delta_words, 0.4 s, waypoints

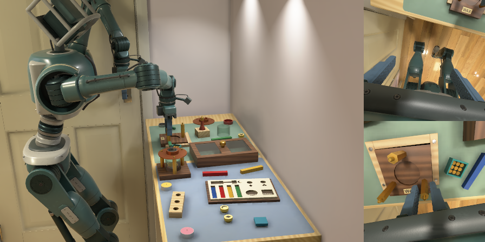R -75 672 1785, -1 100 0, 24 0 -97, 23. L -265 533 1911, 0 100 0, 13 0 -99, 110. Base. Camera 1594, -1 33 94, 100 3 0

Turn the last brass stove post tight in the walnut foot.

R left 2 ccw 54 L right 0
